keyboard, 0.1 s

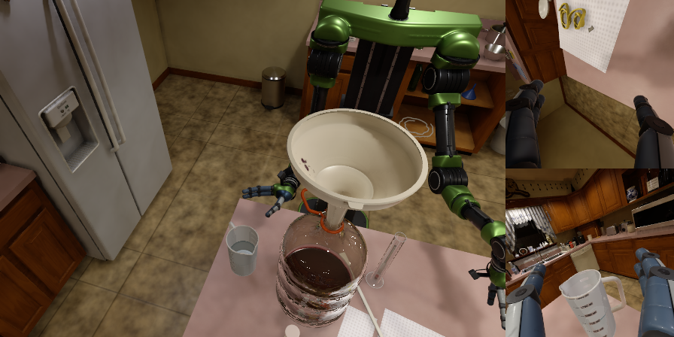R 20 935 724, -84 -9 -53, -54 25 80, 126, tips 0 -75 146, 12 74 147, -12 74 147. L 755 1028 381, 3 74 -67, 31 63 71, 126, tips 0 75 145, 12 -74 147, -12 -74 147. Camera 2114, 0 72 69, 100 0 0

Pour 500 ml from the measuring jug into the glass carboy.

R> d2 f11 s3 i3 q2
